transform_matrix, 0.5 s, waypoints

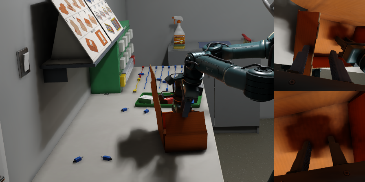R 518 5 16, 18 3 -98, 19 -98 0, 35. L 480 152 156, 22 -27 -94, 12 -95 30, 40. Base. Camera 454 1658 667, 12 -95 -28, -99 -11 -6
right matrix: 0.965 0.189 0.179 0.518 0.186 -0.982 0.034 0.005 0.182 0.001 -0.983 0.016; gripper: 0.035
left matrix: 0.969 0.117 0.220 0.480 0.176 -0.946 -0.274 0.152 0.176 0.304 -0.936 0.156; gripper: 0.040
base: 0.000 0.000 0.000

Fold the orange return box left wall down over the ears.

right matrix: 0.966 0.190 0.173 0.518 0.187 -0.982 0.033 0.005 0.176 0.000 -0.984 0.000
left matrix: 0.969 0.108 0.223 0.486 0.175 -0.935 -0.309 0.135 0.175 0.339 -0.924 0.152
